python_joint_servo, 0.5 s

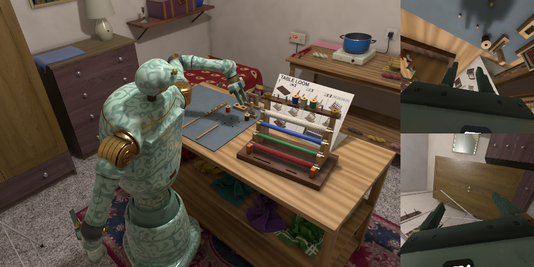R joints 2 35 -106 49 -83 106 -146, -229 -271 667, -80 45 41, -14 52 -85, 110. L joints 91 129 -82 121 121 -70 6, 301 566 944, 44 -3 -90, 5 100 0, 42. Torso joints 228. Base. Camera 798 -874 1767, -40 73 -56, 90 44 -7
right.servo_j([0.044, 0.615, -1.859, 0.860, -1.451, 1.857, -2.550])
right.gripper.move(0.110)
left.servo_j([1.592, 2.260, -1.436, 2.109, 2.111, -1.215, 0.104])
left.gripper.move(0.042)
torso.move(0.228)
base.move(0.000, 0.000, 0.000)

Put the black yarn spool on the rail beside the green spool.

right.servo_j([0.044, 0.615, -1.859, 0.858, -1.451, 1.859, -2.552])
left.servo_j([1.844, 2.226, -1.780, 1.864, 2.125, -1.052, -0.352])
